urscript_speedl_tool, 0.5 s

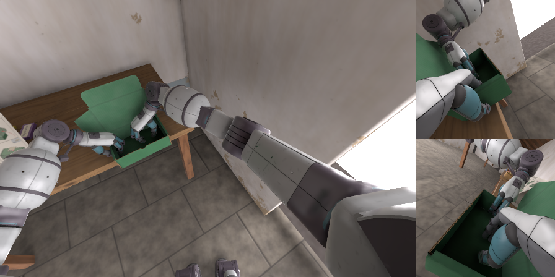R -307 720 516, -2 100 -1, -86 -2 -52, 33, tips 21 31 153, 30 85 155, 5 85 155. L -445 719 417, 2 100 0, -85 2 -53, 3, tips 22 -53 152, 30 -76 153, 7 -76 150. Base. Camera 743, 0 82 57, 100 0 0

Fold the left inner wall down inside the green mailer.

speedl(in_tool([0.000, 0.000, 0.000, 0.00, 0.00, 0.00]), a=5) # right
rq_move(154) # right
set_thumb([0.000, -0.003, 0.001]) # right
set_index([0.000, 0.000, 0.000]) # right
set_middle([0.000, 0.000, 0.000]) # right
speedl(in_tool([-0.001, 0.001, -0.003, 0.21, -0.01, 0.00]), a=5) # left
rq_move(255) # left
set_thumb([0.000, 0.000, 0.000]) # left
set_index([0.000, 0.000, 0.000]) # left
set_middle([0.000, 0.000, 0.000]) # left
set_base([0.000, 0.000, 0.000])
